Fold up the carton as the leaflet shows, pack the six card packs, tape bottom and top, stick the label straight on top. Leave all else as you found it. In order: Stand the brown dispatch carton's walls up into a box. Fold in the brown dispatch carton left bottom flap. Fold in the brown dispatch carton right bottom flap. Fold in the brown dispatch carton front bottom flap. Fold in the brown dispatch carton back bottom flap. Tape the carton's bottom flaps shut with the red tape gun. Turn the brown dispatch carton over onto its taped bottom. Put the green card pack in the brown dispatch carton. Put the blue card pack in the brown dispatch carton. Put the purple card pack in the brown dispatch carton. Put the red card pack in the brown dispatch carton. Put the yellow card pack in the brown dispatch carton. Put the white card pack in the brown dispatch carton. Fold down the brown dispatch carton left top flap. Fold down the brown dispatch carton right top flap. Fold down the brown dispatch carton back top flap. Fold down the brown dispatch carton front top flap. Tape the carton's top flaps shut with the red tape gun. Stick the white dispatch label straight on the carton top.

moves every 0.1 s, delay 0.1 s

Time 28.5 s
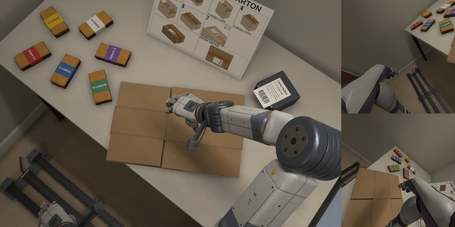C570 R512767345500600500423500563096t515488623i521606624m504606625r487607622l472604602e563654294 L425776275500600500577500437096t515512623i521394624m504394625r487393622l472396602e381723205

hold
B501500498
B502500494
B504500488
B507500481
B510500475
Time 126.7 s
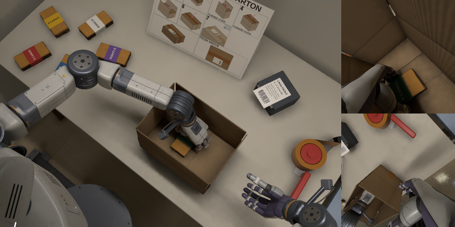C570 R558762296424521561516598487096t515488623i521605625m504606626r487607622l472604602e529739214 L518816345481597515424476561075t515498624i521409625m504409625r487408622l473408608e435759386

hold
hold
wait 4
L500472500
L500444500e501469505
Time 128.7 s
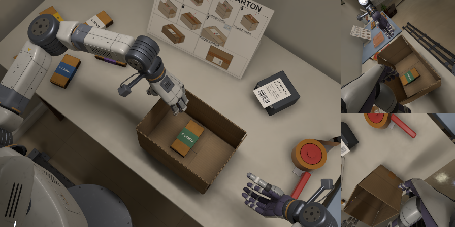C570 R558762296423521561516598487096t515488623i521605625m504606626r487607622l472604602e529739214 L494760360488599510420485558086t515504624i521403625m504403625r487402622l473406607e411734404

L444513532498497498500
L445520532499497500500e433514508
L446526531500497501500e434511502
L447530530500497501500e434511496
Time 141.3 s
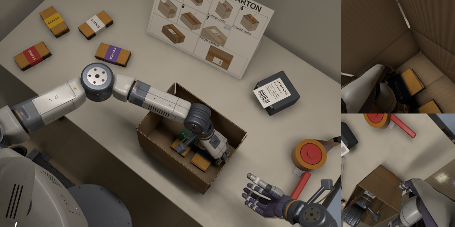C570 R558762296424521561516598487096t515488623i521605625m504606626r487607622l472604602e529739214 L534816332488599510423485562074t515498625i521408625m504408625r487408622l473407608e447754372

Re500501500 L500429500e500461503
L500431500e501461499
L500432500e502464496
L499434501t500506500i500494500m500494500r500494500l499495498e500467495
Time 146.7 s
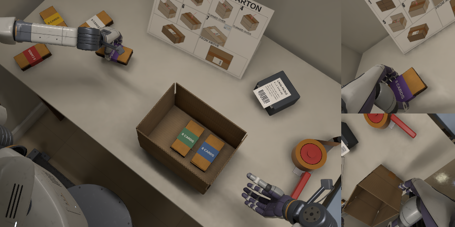C570 R558761296423521561516598487096t515488623i521605625m504606626r487607622l472604602e529739214 L451803427496599491456490411059t516491625i521417626m504417626r487418621l473420609e359740409

L534461461500526501500e519485502
L535459460500526500500i499507499e522484502
L534460460499525500500e524485502
L534460460499525500500i500507499e527483501
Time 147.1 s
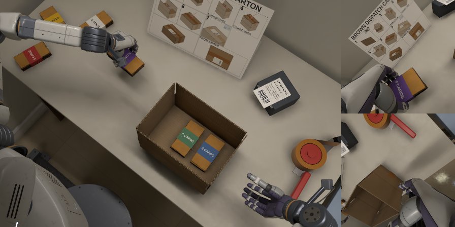C570 R558762296424521561516598487096t515488623i521605625m504606626r487607622l472604602e529740214 L465787410492599493426490433059t515491625i521417626m504417625r487418621l473420609e367734410

L534461461500525500500e531481499
L535461460500525500500
L535462459499525500500
L535465458499526500500t499488499i500506500r501502500
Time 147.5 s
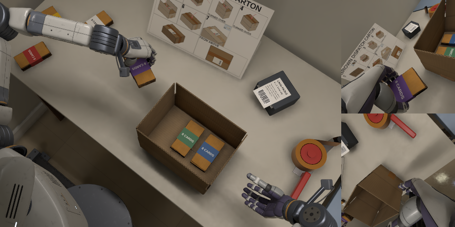C570 R558762296423521561516598487096t515488623i521605625m504606626r487607622l472604602e529739214 L479770393490599497407489464059t515491625i521417625m504417625r487418621l473420609e379726409

L536473457500527501500e542487492
L539482455500529502500e548490489
L541490453501530504500e554495485
L543497451501531505500t499489500m500503500r500502500e560498479
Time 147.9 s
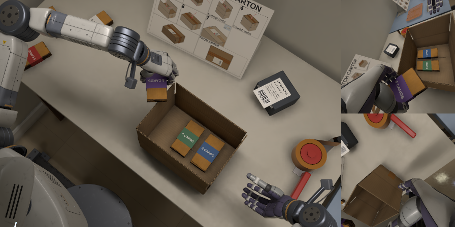C570 R558762296424521561516598487096t515488623i521605625m504606626r487607622l472604602e529739214 L494760374487599501401487504059t515492624i521417625m504417625r488418621l473420609e397721406

L543501450501532505500t499490500i500505500e561501474
L543502449501532505500e563504467
L543502449501532505500t500488499i500506499e564505459
L533502460501525504500t500485499i500507499m500504499
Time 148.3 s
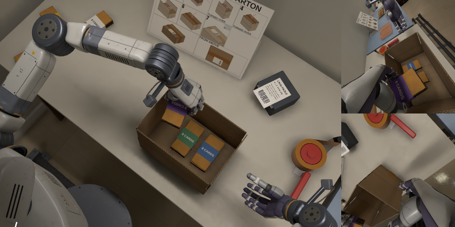C570 R558762296424521561516598487096t515488623i521605625m504606626r487607622l472604602e529740214 L511760353481598511415478548060t515492625i521417626m504417625r488418621l473420609e423721394

L516501480501512501500
Lt500486499
Lt500487499
Lt500488499i499506500m500503500
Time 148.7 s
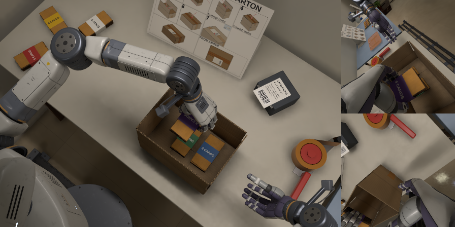C570 R558762296424521561516598487096t515488623i521605625m504606626r487607622l472604602e529740214 L518760345481597515425476561059t515492624i521417625m504417625r488418621l473420609e436722384

Lt500489500
Li500505500
L502500500t500490500
Lt500488500i500506500
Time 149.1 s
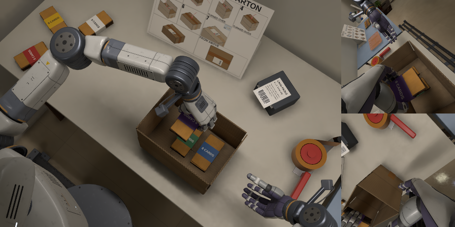C570 R558762296424521561516598487096t515488623i521605625m504606626r487607622l472604602e529740214 L518760345481597515424476561060t515492625i521417625m504417625r488418621l473420609e436722384

Lt500486499i500507500
Lt500485499i500508500m501504500
Lm501504499
Ll500501500
hold
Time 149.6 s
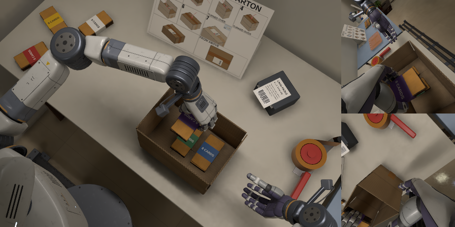C570 R558762296424521561516598487096t515488623i521605625m504606626r487607622l472604602e529740214 L518760345481597515424476561059t515491625i521417626m504417625r488418621l473420609e436722384

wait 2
L500523500
L500546500
L499559500e498528509
L500557500e499524506
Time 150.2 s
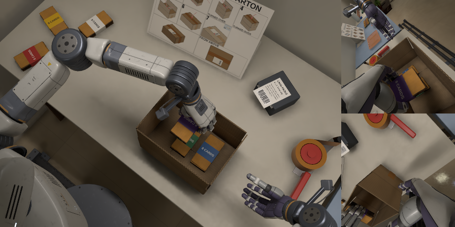C570 R558762296424521561516598487096t515488623i521605625m504606626r487607622l472604602e529740214 L518770345481597515424476561059t515491625i521417626m504417625r488418621l473420609e436727385

L499557499
L499554499
L500552500
L500547500t500489500i500506500m500503500r500502500
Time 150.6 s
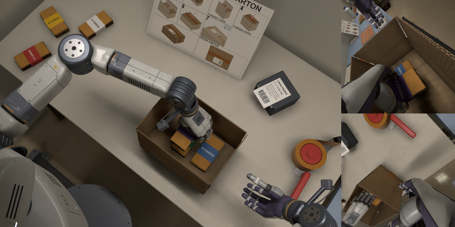C570 R558762296424521561516598487096t515488623i521605625m504606626r487607622l472604602e529740214 L518793345481597515424476561059t515491625i521417626m504417625r488418621l473420609e436738387

L500536500t500496500i500502500m500501500r500501500e501518499
L500523500t500501500i500499500m500499500r500499500l500499500e501509499
L500510500t500503500i500497500m500497500r500496500l500497500
Lt500504500i500495500m500495500r500494500l500495500
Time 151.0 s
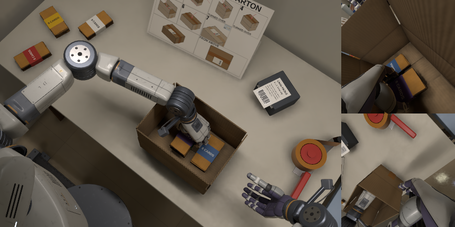C570 R558762296423521561516598487096t515488623i521605625m504606626r487607622l472604602e529739214 L518809345481597515424476561061t515493625i521417626m504417625r487418621l473420609e436746387

L500499500t500506500i500492500m500493500r500492500l500488499
Lt500503500i500495500
hold
Ll500499500
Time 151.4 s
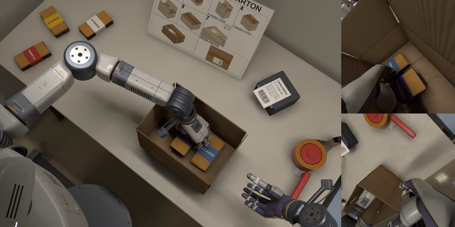C570 R558762296424521561516598487096t515488623i521605625m504606626r487607622l472604602e529740214 L518810345481597515424476561074t515498625i522409626m504410625r487409622l473408608e436747387

hold
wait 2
L499500501
hold
hold
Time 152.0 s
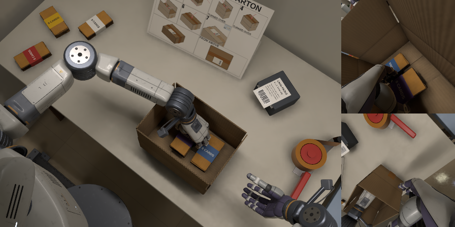C570 R558762296424521561516598487096t515488623i521605625m504606626r487607622l472604602e529740214 L518810345481597515424476561074t515498625i522409626m504409625r487409622l473407608e436747387

hold
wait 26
L500472500
L500444500
L500430500l499499500e500462499
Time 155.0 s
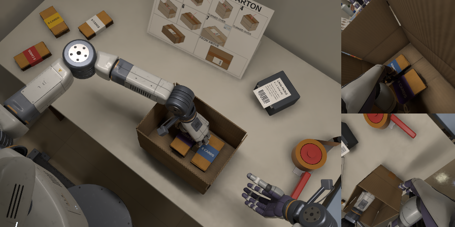C570 R558762296424521561516598487096t515488623i521605625m504606626r487607622l472604602e529740214 L518802345482597515424476561074t515498625i522409626m504409625r487409622l473407608e436745388

L499432499
L501431499
L498436501t500506500i499494500m500494500r500494500l500495498
L485448509499501500500e486475506
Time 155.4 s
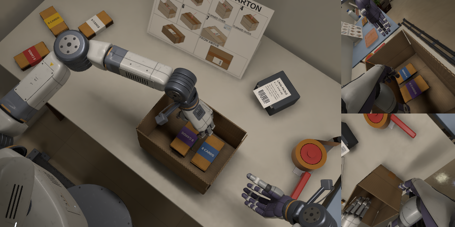C570 R558762296424521561516598487096t515488623i521605625m504606626r487607622l472604602e529740214 L517774345482597515424476561075t515498625i522409626m504409625r487408622l472406608e435731387

L469465518498502498500r500495500e469484521
L453481527497503497500e453497533
L444491532496503496500e442506537
L441497533496503496500e436512535
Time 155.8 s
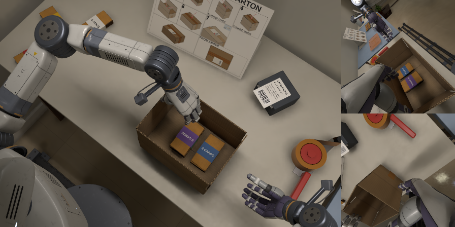C570 R558762296424521561516598487096t515488623i521605625m504606626r487607622l472604602e529740214 L503760354486598513425481564086t515504625i521403626m504403625r487402622l472402606e424724394

L440500532496504496500e434515529
L440504532496504497500e432518523
L442508532497504498500e434518516
L443515532498503500500e439516509
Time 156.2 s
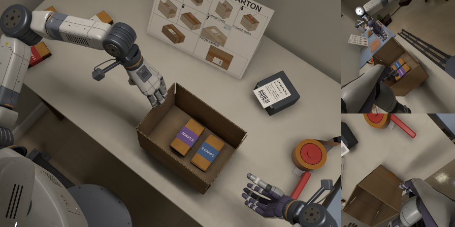C570 R558762296424521561516598487096t515488623i521605625m504606626r487607622l472604602e529740214 L479761368492599508428489568086t515504625i521403626m504403625r487402622l472402606e396729408

L444519532499503501500
L444523531500503501500
L444523531500504500500
L444523531500504501500
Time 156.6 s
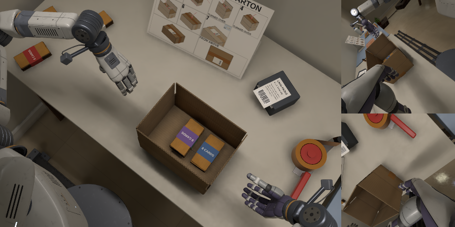C570 R558762296424521561516598487096t515488623i521605625m504606626r487607622l472604602e529740214 L455769382493599508431490572086t515504625i521403626m504403625r487402622l472402606e370737411

L445523531500503501500
L445523530500503501500
L444523530500503501500
L445522531500504500500
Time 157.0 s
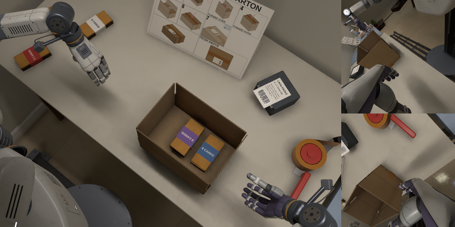C570 R558762296424521561516598487096t515488623i521605625m504606626r487607622l472604602e529739214 L432778395493599508435490575086t515504625i521403626m504403625r487402622l472402606e346742405

L444523531500504500500
L445523531500503501500
L444523531500503501500
L445522530500504501500
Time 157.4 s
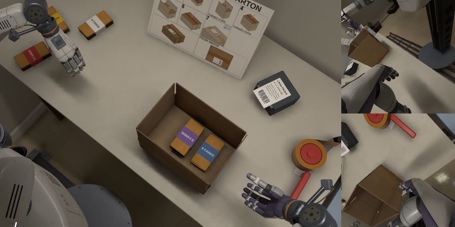C570 R558762296424521561516598487096t515488623i521605625m504606626r487607622l472604602e529739214 L409788409494600508439490578086t515504625i521403626m504403625r487402622l472402606e328743396

L445522530501504501500e480499483
L445523531501503500500e484500486
L444523531500503500500e487501489
L445522531500503501500
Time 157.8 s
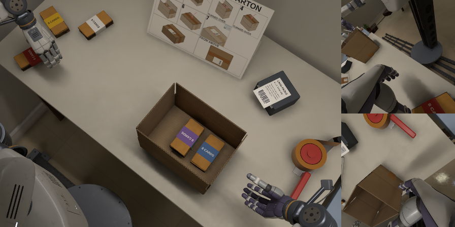C570 R558762296424521561516598487096t515488623i521605625m504606626r487607622l472604602e529740214 L385798423495600508442490581086t515504625i521403626m504403625r487402622l472402606e318742388

L449521528501503501500
L467514518
L488505507
L500500501500501501500
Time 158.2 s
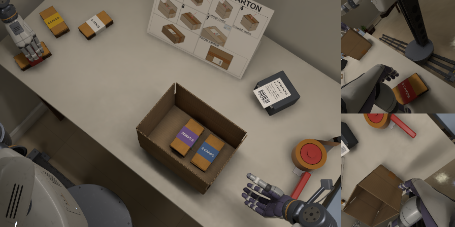C570 R558762296424521561516598487096t515488623i521605625m504606626r487607622l472604602e529740214 L369805432495599509445490583086t515504625i521403626m504403625r487402622l472402606e316742386

hold
hold
hold
hold
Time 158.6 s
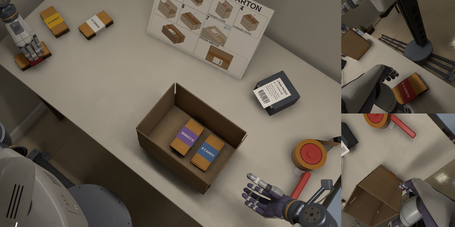C570 R558762296424521561516598487096t515488623i521605625m504606626r487607622l472604602e529740214 L368805433494599509446489583086t515504625i521403626m504403625r487402622l472402606e317742386

hold
hold
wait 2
L501513499
L502526498
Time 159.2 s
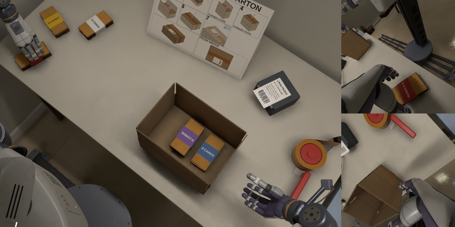C570 R558762296424521561516598487096t515488623i521605625m504606626r487607622l472604602e529740214 L369805433494599509446489583086t515504625i521403626m504403625r487402622l472402606e317742386

L502532498500499500500
L501530498t500495500i500504500m500506500r500506500l500505502
L501520498t500489500i500510500m500512500r500512500l500510504
Li500510500m500512500r500512500l500509503
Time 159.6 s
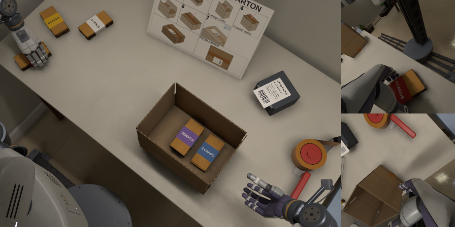C570 R558762296424521561516598487096t515488623i521605625m504606626r487607622l472604602e529740214 L369818432494599508445489583080t515501625i521406626m504406625r487406622l473405607e318742388

L500501500t500491500i500509500m500505500r500505500l500508501
Lt500498500i500503500m500504500r500504500
L500500500t500498500i500503500
Lt500499500i501500500m500501500r500504500l500502500
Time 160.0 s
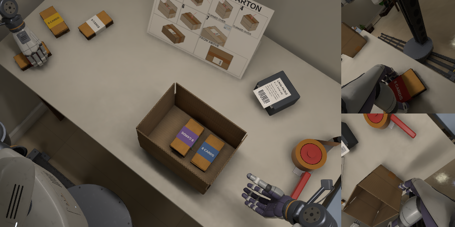C570 R558762296424521561516598487096t515488623i521605625m504606626r487607622l472604602e529740214 L369818432494599509445489583063t515493625i521415626m504415625r487415622l473415609e318742388

Lt500492500i500502500m500501500r500503500
Lt500486499i500505499m500502499
L504489498
L512468493t500486499i500508500m500506500l500503500
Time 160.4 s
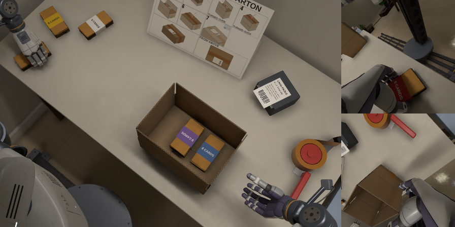C570 R558762296424521561516598487096t515488623i521605625m504606626r487607622l472604602e529740214 L369818432494599509445489583060t516491625i521416625m504416625r487417622l473417609e318742388

L525456486500499500500t499486499i500509500m500507500l500504500
L541461476500497500500
L554470470500497500500
L558474468500497500500
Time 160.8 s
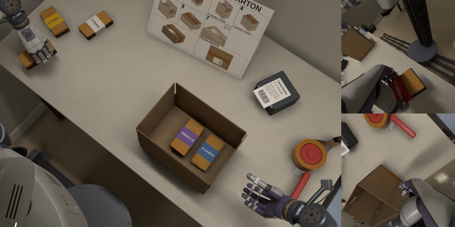C570 R558762296424521561516598487096t515488623i521605625m504606626r487607622l472604602e529740214 L382802424494599509443489582059t516491625i521416626m504417626r487417622l473420609e317741387

L559474467500497500500t499487499i500507499m500505499
L559474466499497499500
L558475467499497499500t499488499i500506500
L558475467499496499500m500504499
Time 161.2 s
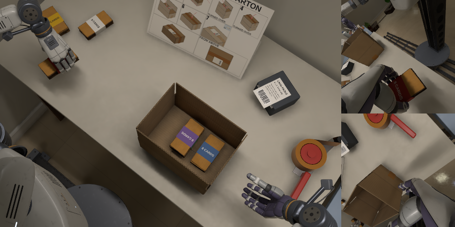C570 R558762296423521561516598487096t515488623i521605625m504606626r487607622l472604602e529740214 L407791409493599509440489579059t516491625i521417625m504417625r487417622l473420609e323743392

Re499500500 L558474467500496500500e537498525
Re499500500 L558474467500497500500t499487499e543495526
L559474467500497499500t498487499e549492524
L558475467499497499500
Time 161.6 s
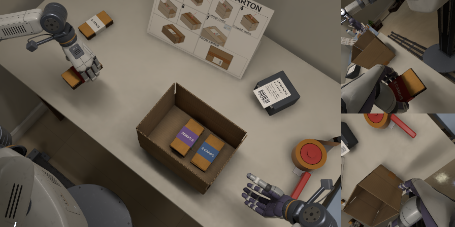C570 R558762296423521561516598487096t515488623i521605625m504606626r487607622l472604602e529740214 L431781394493599509436489576059t515491625i521417626m504417625r487417622l473420609e339742403

L558474467499497500500
L558474467500497500500
L558474467500497499500
L558474467500497499500e563482504
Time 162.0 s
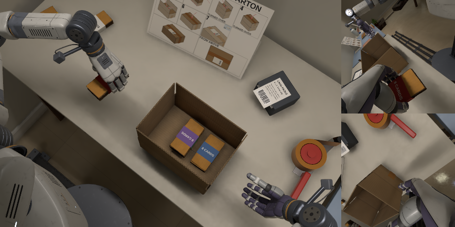C570 R558762296423521561516598487096t515488623i521605625m504606626r487607622l472604602e529740214 L455770380492599508433489573059t515491625i521417626m504417625r487417622l473420609e364739410

L559476467500496499500e564478498
L560480466500496500500
L560487465501497500500
L561494465501497500500e563486482
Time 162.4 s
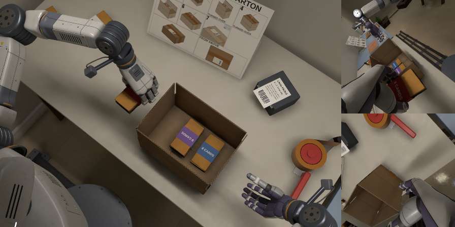C570 R558762296424521561516598487096t515488623i521605625m504606626r487607622l472604602e529740214 L479760365491599507429489570059t515491625i521417626m504417625r487417622l473420609e391731409

L562498465501497500500e563488476
L562500465501497500500e562489470
L563501465501497500500
L563502466501496500500
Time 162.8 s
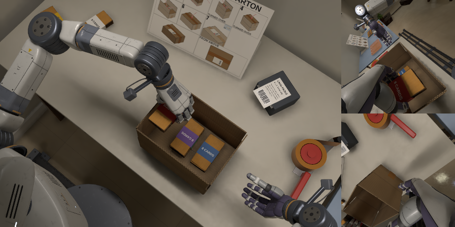C570 R558762296424521561516598487096t515488623i521605625m504606626r487607622l472604602e529740214 L505759349490599508427487567059t515491625i521417626m504417625r487417622l473420609e418725398

L563503465501496501500t499488499
L563503465502497501500e555497442
L551502472502498500500e542497448
L526501486e520498472
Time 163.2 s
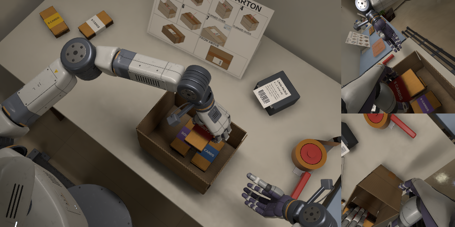C570 R558762296423521561516598487096t515488623i521605625m504606626r487607622l472604602e529740214 L531760333487599510424484563059t515491624i521417626m504417625r487417622l473420609e443724377

L506501499500499499500
hold
L499500503
hold
